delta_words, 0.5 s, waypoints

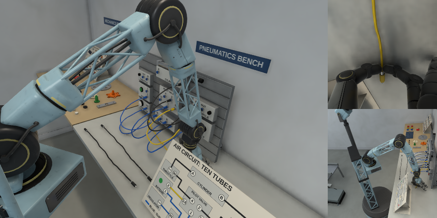R 155 764 725, 3 100 1, 96 -3 29, 1, tips 0 -14 159, 30 125 157, 0 10 162, -30 125 157. Base. Camera 769, 3 49 87, 100 -5 0

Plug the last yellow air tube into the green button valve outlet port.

R right 0 close 1t500518488i500490509m500472479r500489509 B500500500
